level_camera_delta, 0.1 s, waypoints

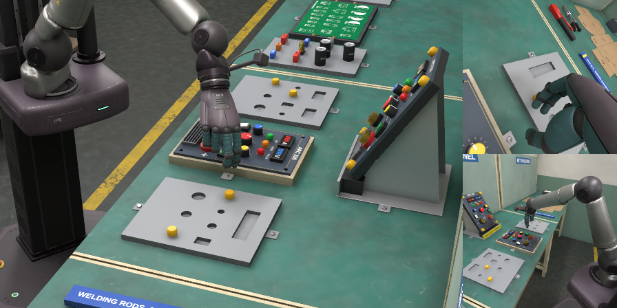R -4 800 1333, -1 100 0, 21 0 -98, 29, tips 15 25 124, 24 69 126, 6 69 125, -10 41 64, -22 39 58. Base. Camera 870, 0 51 86, 100 0 0

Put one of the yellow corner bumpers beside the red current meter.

R503504452500460499500t499499500i500500500m500500500r500500502l500500500 B500501500
